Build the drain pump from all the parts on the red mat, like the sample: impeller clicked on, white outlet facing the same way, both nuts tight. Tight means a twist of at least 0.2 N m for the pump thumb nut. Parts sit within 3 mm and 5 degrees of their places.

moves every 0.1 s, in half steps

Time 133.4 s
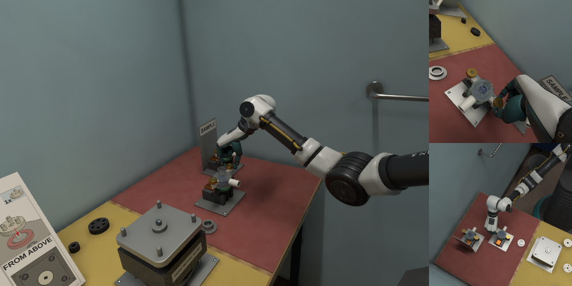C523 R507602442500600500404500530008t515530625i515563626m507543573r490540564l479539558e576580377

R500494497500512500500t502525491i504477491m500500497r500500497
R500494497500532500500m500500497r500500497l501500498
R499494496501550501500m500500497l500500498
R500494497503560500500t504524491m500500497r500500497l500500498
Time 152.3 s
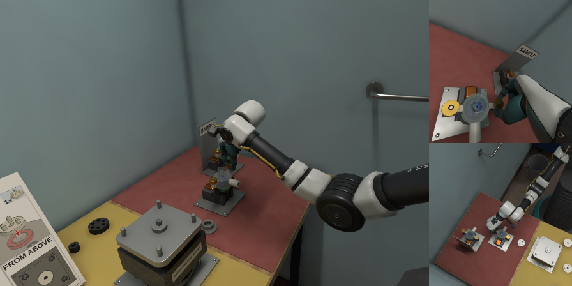C523 R507602442499600501458499591009t511530624i516562625m507545563r490542556l478542551e566587366

hold
Rt506514496i501487496r500501500
Rt501501500i500499500r501500500
Rt500498500i500502500r500499500
Rt500496500i500504500r500499500
Rt501492500i499508500m500499503r500499502l500499501
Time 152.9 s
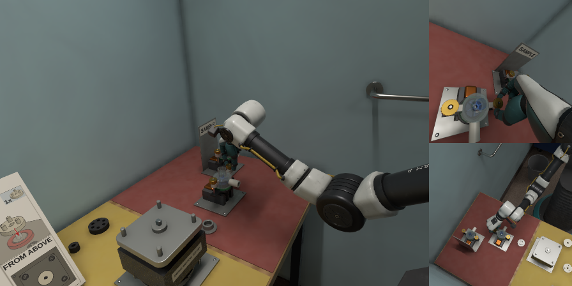C523 R507602442500600501458499591014t511527624i516566626m507545563r490541556l478542551e566587365

Rt503493500i499508499m500499507r500500504l500498504
Rt503496500i499505499m500498507r500499503l501498506
Rt503500500m500499507r500499506l500499504
R500496497500484500500i500499500m500500505l500500502
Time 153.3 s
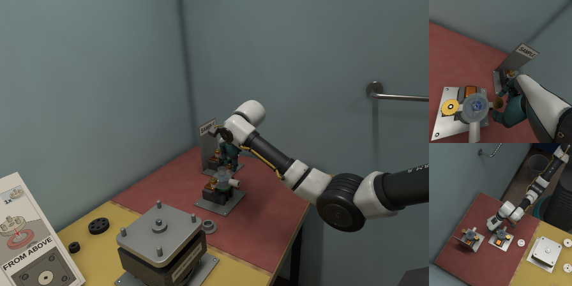C523 R507602442500600500458499591021t514522624i515572625m507543571r490540562l478540556e566587365

R500496497499452499500r500500504l500500502
R501496499500424500500r500500502
R501494499500410500500t501500500m500500501r500500502
R503496497500408500500r500500502l501500501
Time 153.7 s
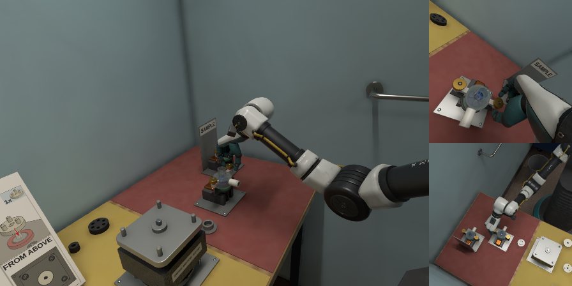C523 R507602442501600500419500558020t515522624i515571625m507543574r490540565l478540558e573585371

R500494497500408500500
R500496497499408501500
R500494497499408501500l500499501
R501494496500424503500
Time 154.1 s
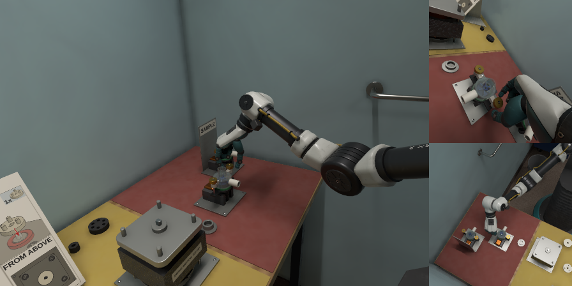C523 R507602442501600500400501499020t515522624i515571625m507543574r490540566l479539559e574575380

R500494494500458503500
hold
hold
hold
hold
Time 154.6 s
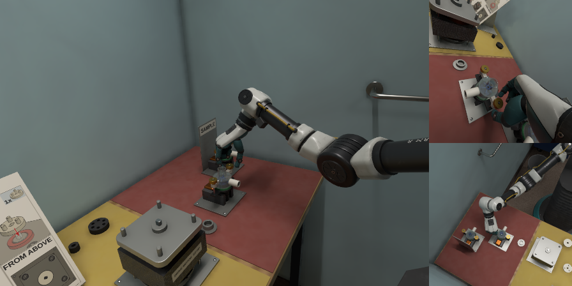C523 R507602442500600500401500488020t515522624i515571625m507543574r490540566l479539559e572571382

hold
Rt500504500i500496500
hold
Rt500504500
Rt500504500i500496500
hold
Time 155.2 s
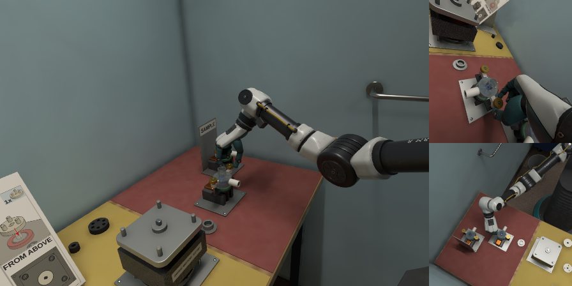C523 R507602442500600500401500488014t515527624i516567625m507543574r490540566l479539559e572571382

Rt500503500i500496500
Rt500504500i500496500
Rt500499500i500496500
Rt500503499i500497499
Rt501512496i502488496m500500498r500501498l500501498
Rt502522493i503481493m500500497r500500497l501500497
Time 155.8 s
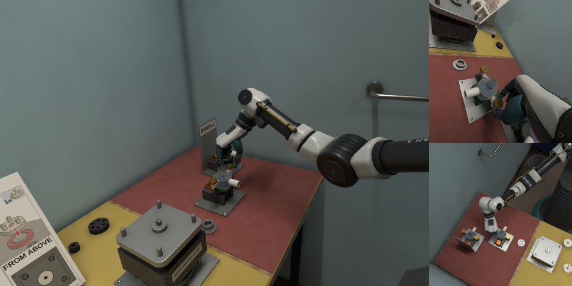C523 R507602442500600500401500488009t515529624i516563625m507543573r490540565l478539558e572571382

Rt502524492i503479492l501501497
R501494499500510500500m500500497r500500497l501501498
R501494499500532500500i504479492m500500497r500500497l501500498
R501494499500552500500m500500497r500500497l500500498
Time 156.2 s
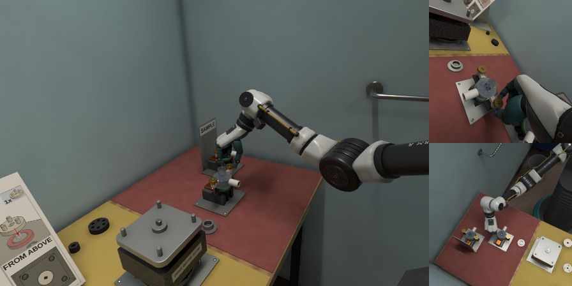C523 R507602442500600500400500502008t514530624i516562625m507543569r490540562l479540555e573573381

R500496497500560500500m500500497r500500497l500500498
R500496497500560500500
R501494499503560500500t507523492m500500497r500501497l500501498
R501496499503560500500
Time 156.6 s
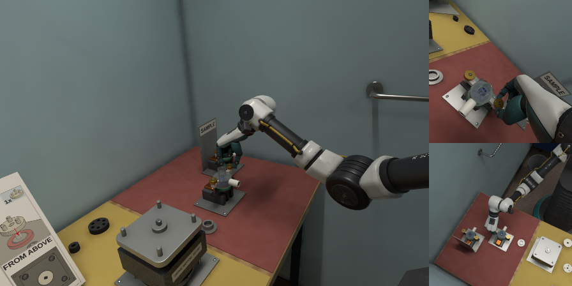C523 R507602442499600500409500542007t508531623i518561625m507544566r490541558l479541553e576582376

R503494500501560499500t512523492m500500497l500501498
R503494500500562500500t514523492m500501498r499501498
R503494500500562500500
R503494500501562499500t517523492m500501499l500501499
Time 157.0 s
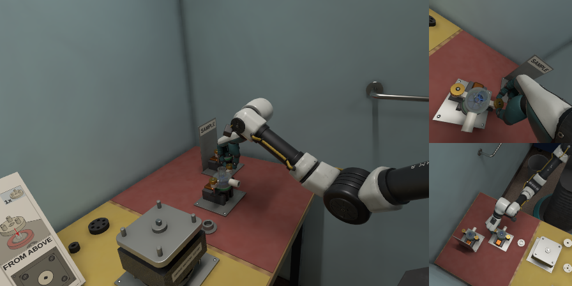C523 R507602442499600500434499575007t507531623i518561625m507544563r490541556l478541551e572586370

R503496500500562497500
R503494497501552499500t518524492r500502499
R503494497501530499500
Rt519524491
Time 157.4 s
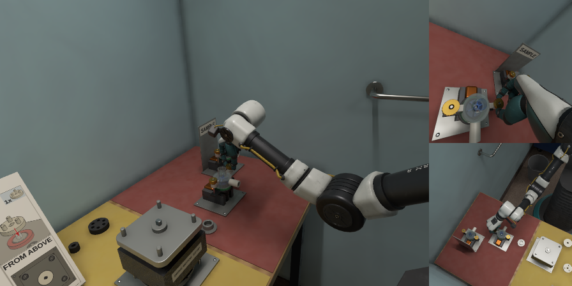C523 R507602442499600500458500591008t507531623i519561625m507545563r490543556l478542551e567587366

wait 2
Rt511514497i499488496
Rt501501500i500499500
Rt499498500i500502500
Rt500496500i501504500
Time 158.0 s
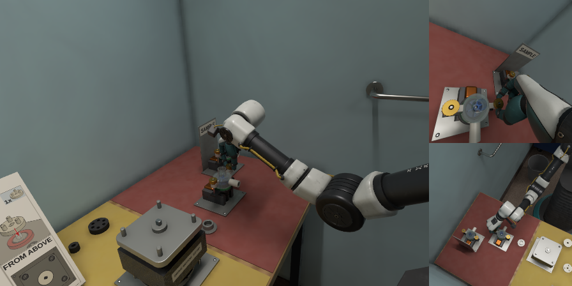C523 R507602442500600500458499591010t507529624i519563626m507545563r490543556l478542551e566587366

Rt503491500i500508500m500499502r500499502l500499501
Rt505492501i498509500m500499506r500498504l500498504
Rt506495501i497506500m500498507r500497505l501498506
Ri497502500m499499507r500499506l501499503
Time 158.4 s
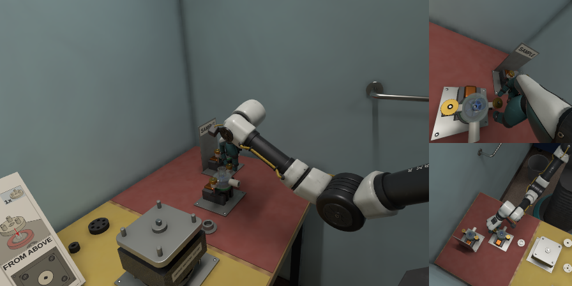C523 R508601442500600500458500591021t511522624i518571625m507544567r490542558l478541553e566587366

R500486497t503501500m499500505l500500502
R500460497m500501504r500500504l500500502
R497440492500492500500r500500502
R490442479500478500500t501500500r500500502
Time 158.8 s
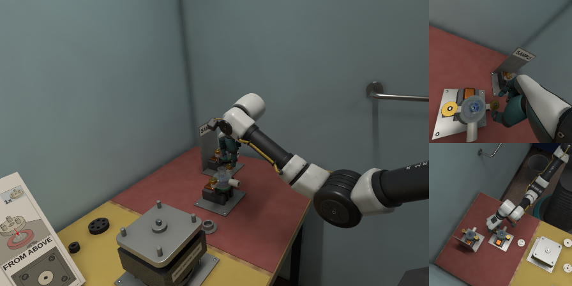C523 R507596442500600500457500590021t514522624i516572625m506543574r490541564l478540557e565584367

R481460468500468500500r500500502l500500501
R477480463500462500500l500500501
R476494462500460500500
R477502463500460500500
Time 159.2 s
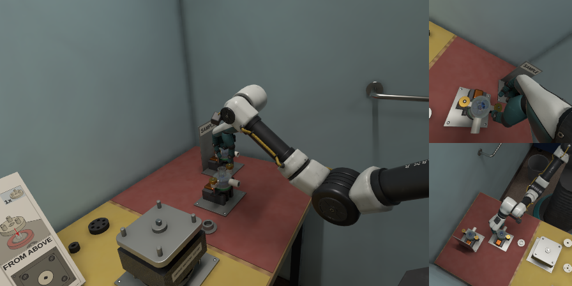C523 R503591436500600500436500577022t515522624i516572625m507544574r490541566l478540558e564584367

R477504463500460500500l501499501
R479504462500460500500
R479506462499460501500
R477506463499460501500
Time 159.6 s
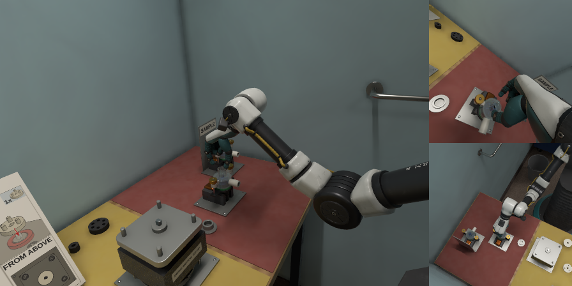C523 R499592429500600501419500559022t515522624i516572625m507544574r490540566l479539559e565585366

R477510463500460500500
R477518463500460500500
R481528468500468500500
R490536482500482500500
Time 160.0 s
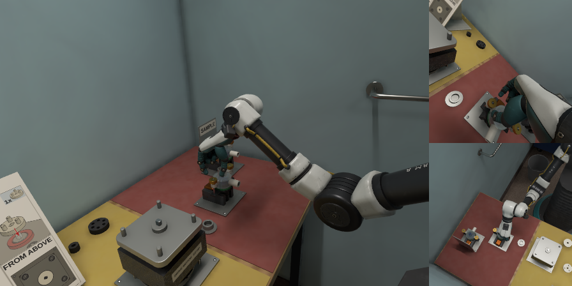C523 R494597422500600500406500533022t515522624i516572625m507544574r490540566l479539559e565586365

R497534492
hold
R500502497
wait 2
Rt500505500i499495500
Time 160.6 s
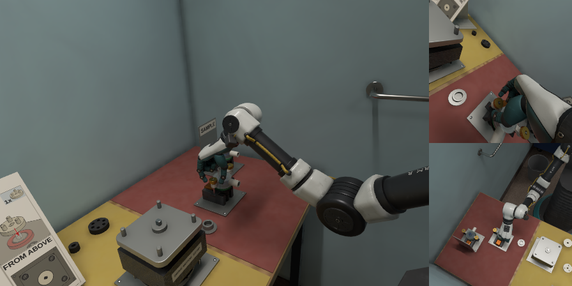C523 R494602421500600500405500530022t515522624i516572625m507544574r490540566l479539559e566588364

hold
Ri500495500
Rt500504500i500494500
Rt500504500i500494500
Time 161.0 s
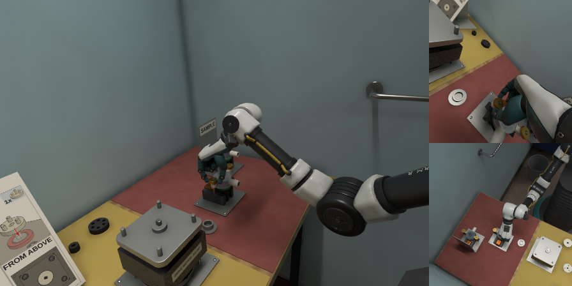C523 R494602421500600500405500530014t515527624i515566626m507544574r490540566l479539559e566588364

Rt500504500i500494500
Rt500502500i500499500
Rt501507498i502490497m500500499r500500499
R501496499500498500500t501517495i503482494m500500497r500500497l500500498
Rt502524492i504475490l501500497
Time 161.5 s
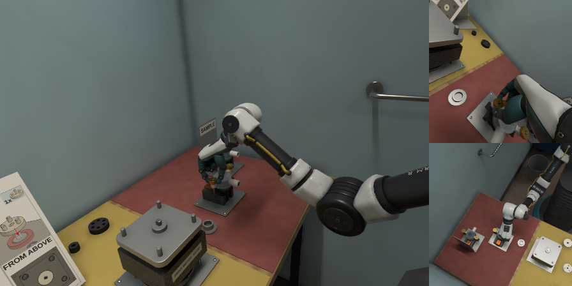C523 R494602421500600500405500530009t516529624i515563626m507544573r490540565l479539559e566588364

R500496497500510500500t502523492m500500497r500500497
R500496497500534500500t502524491i505475490m500500497r500500497l501501497
R501496496500552500500t501524491m500500497r500500497
R501494496501558501500m500500497r500500497l500500498
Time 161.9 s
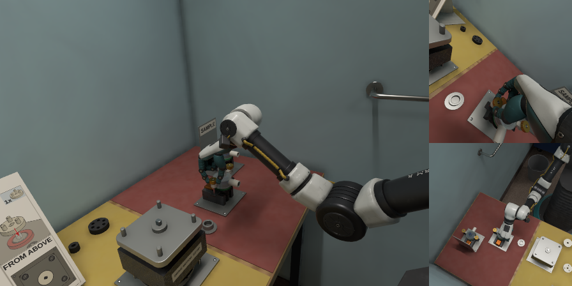C523 R494602422500600500412500548006t515531624i526560625m507544569r490540562l479540555e564589360

R499494496501560501500t504523492m500500497r500500497l500500498
R499494499500560500500t507522492i491481491m500500497l500500498
R499494499501560499500t510523492i491481491m500500497r500501497l500501498
R500494500501560499500t507520493i490486494m500500497l500501498
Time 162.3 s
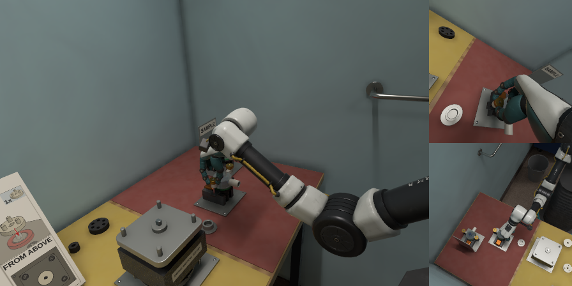C523 R494602421500600499438500579001t509533623i528555624m507544565r490540559l479540553e559591353

R500492503503550500500
R509492511503530497500t508523492i499479491m500501498r499501499l500501499
R513492510
hold
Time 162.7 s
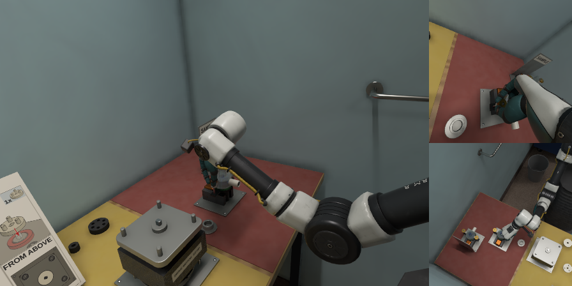C523 R492602420499600499457501590000t511534623i519553624m507545563r490542557l478541551e555589349

Rt506522492r500501499
hold
Rt505514495i500489494m500500502r500500501l500500501
Rt504498500i498505500m500498507l501497503
Rt503486501i496519501m499500508r500497507l501498505
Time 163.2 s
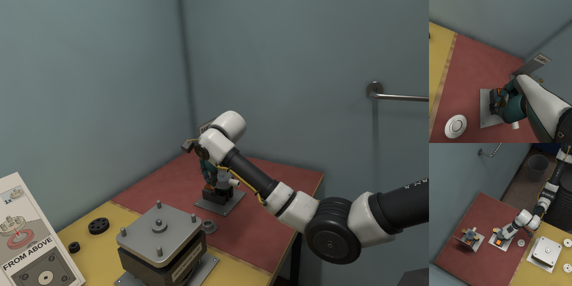C523 R492602420499600499457501590000t512534623i520554624m507544565r490542557l478541552e555589349

Rt503484501i496522501m499501507r500498508l500499504
Rt501486501i495524502m500500506l500500503
Rt500494500i496514500m500499504l500500502
Rt500499500i499502500r500501502
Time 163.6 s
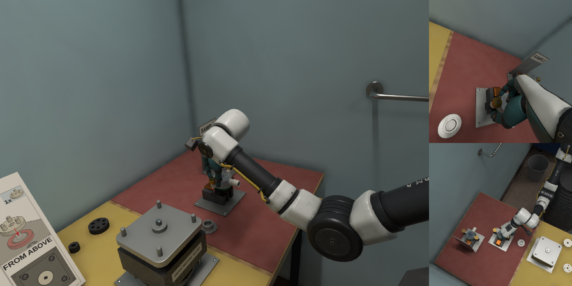C523 R495601422500600500458500591028t515519624i515578625m506544574r490540565l478539557e556589350

Ri500497500l500500502
Ri501496500
hold
Rl501500501
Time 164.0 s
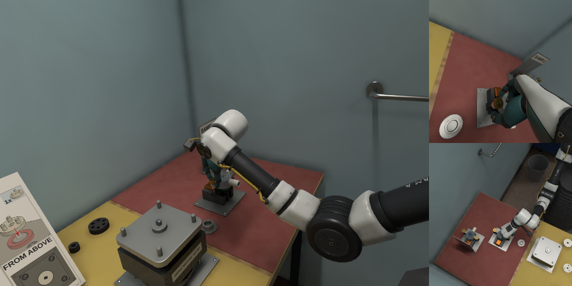C523 R493602421500600500458500591026t515519624i515575625m506543574r490541566l478539559e555589350

hold
hold
R503474497501500501500
R504450496503498503500
R514434491510490507500
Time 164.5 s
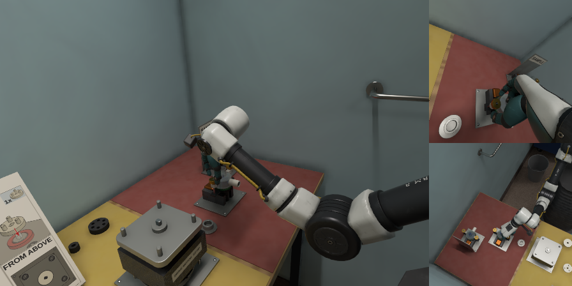C523 R494597421499600501458499591026t515519624i515575625m506543574r490541566l479539559e554588350

R523440486517482511500
R528450483523478514500
R530456484523478514500
R528460486523476514500
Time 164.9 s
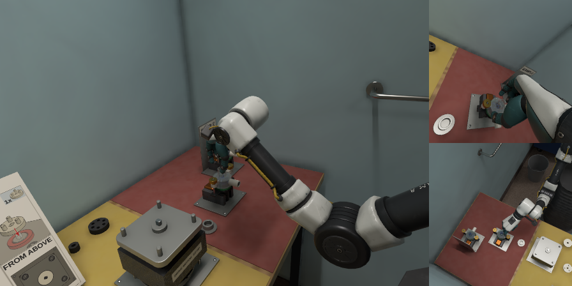C523 R498587419489599514447483583026t515519624i515575625m506543574r490541566l479539559e560594349

R528460486523476514500
R527462484523476514500
R528462483521478515500
R524466484518480513500
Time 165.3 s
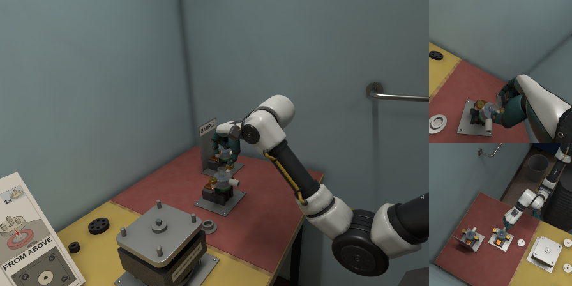C523 R503580417477594526437465569026t515519624i515575625m506543574r490541566l479539559e570599349

R520472489516484510500
R510482493
hold
hold
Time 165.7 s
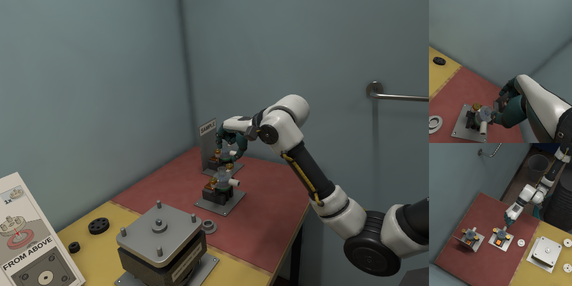C523 R506576416470591530434458562026t515519624i515575625m506543574r490541566l479539559e575601351

hold
hold
hold
hold
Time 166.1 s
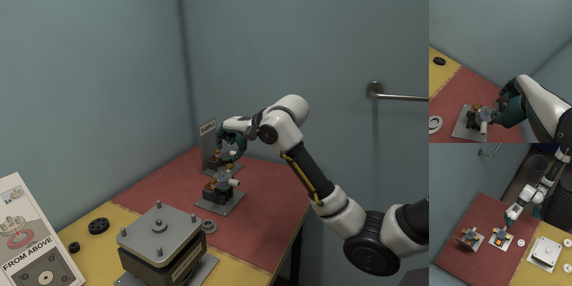C523 R506576416471591530434458562026t515519624i515575625m506543574r490541566l479539559e575601351

hold
hold
hold
hold
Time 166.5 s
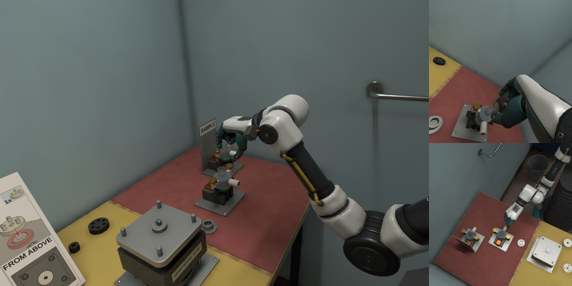C523 R506576416471591530434458562026t515519624i515575625m506543574r490541566l479539559e575601351

done
